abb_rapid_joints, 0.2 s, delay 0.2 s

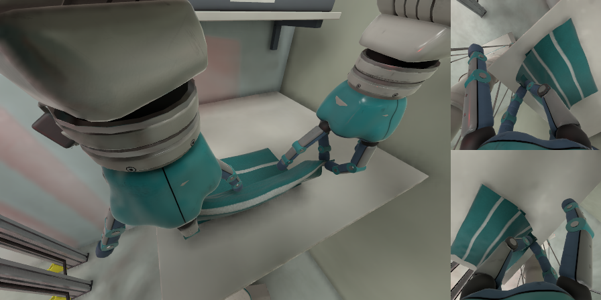R joints 73 56 -88 133 -115 79 89, 327 -197 112, 13 -5 -99, -99 -12 -12, 0, tips 0 5 119, 75 0 121, 0 18 119, -76 0 121. L joints 88 21 -93 125 -108 80 147, 251 32 117, 11 3 -99, 92 39 11, 0, tips 0 6 125, 83 0 119, 0 -7 125, -75 0 122. Torso joints 495. Base. Head -6 42. Camera 159 -9 295, 74 -8 -67, -10 -99 0
T_ROB_R: MoveAbsJ [73.5,56.0,-88.3,133.4,-114.5,78.8,89.3], vmax, fine, tool0;
T_ROB_R: g_MoveTo 0.0;
T_ROB_R: Set_thumb [0.0,5.2,119.5];
T_ROB_R: Set_index [75.2,0.0,121.3];
T_ROB_R: Set_middle [0.0,18.1,119.2];
T_ROB_R: Set_ring [-75.8,0.0,121.4];
T_ROB_L: MoveAbsJ [87.8,20.7,-92.8,125.3,-107.8,79.7,147.2], vmax, fine, tool0;
T_ROB_L: g_MoveTo 0.0;
T_ROB_L: Set_thumb [0.0,5.8,124.9];
T_ROB_L: Set_index [83.4,0.0,118.6];
T_ROB_L: Set_middle [0.0,-6.6,124.5];
T_ROB_L: Set_ring [-75.1,0.0,122.2];
Set_torso [495.2];
Set_base [0.0,0.0,0.0];
Set_head [-6.0,42.1];

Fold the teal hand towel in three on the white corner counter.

T_ROB_R: MoveAbsJ [74.0,54.7,-89.0,128.9,-112.9,76.8,86.4], vmax, fine, tool0;
T_ROB_R: Set_thumb [0.0,24.1,102.7];
T_ROB_R: Set_index [75.4,0.0,122.1];
T_ROB_R: Set_middle [0.0,-9.1,101.6];
T_ROB_R: Set_ring [-75.8,0.0,122.2];
T_ROB_L: MoveAbsJ [87.3,23.3,-93.9,123.3,-107.8,77.0,142.9], vmax, fine, tool0;
T_ROB_L: g_MoveTo 0.4;
T_ROB_L: Set_thumb [0.0,-25.1,100.0];
T_ROB_L: Set_index [84.4,0.0,118.2];
T_ROB_L: Set_middle [0.0,32.7,86.9];
T_ROB_L: Set_ring [-75.1,0.0,122.3];
Set_torso [496.8];
Set_base [0.1,0.0,0.0];
